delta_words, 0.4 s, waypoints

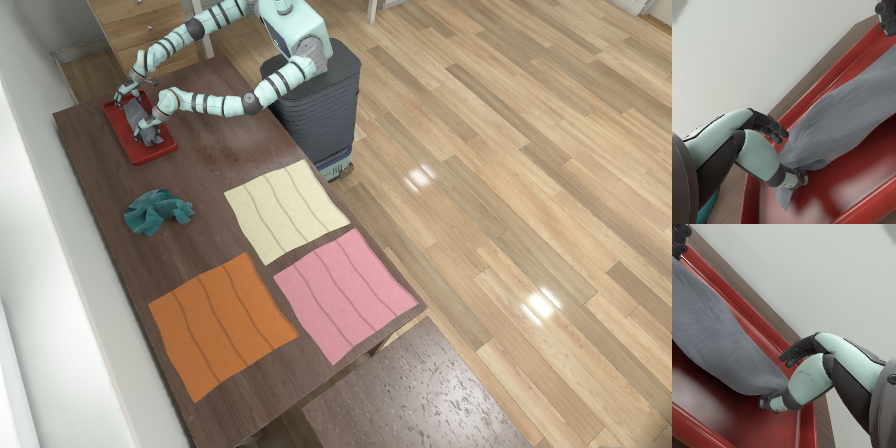R -804 1134 1191, -18 97 -19, -80 -25 -55, 52, tips 13 7 105, 18 72 105, 3 72 105. L -686 1134 1020, -24 96 -11, 80 26 54, 52, tips 13 -7 104, 18 -71 105, 3 -72 105. Base. Camera 1965, 4 87 50, 100 -5 0

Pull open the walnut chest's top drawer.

R right 1 up 10 away 1 tipaway 0 close 1t500500500i500500500m500500500 L right 2 up 10 away 1 tipaway 1 tipright 1 close 1t500500500i500500500m500500500 B500500500
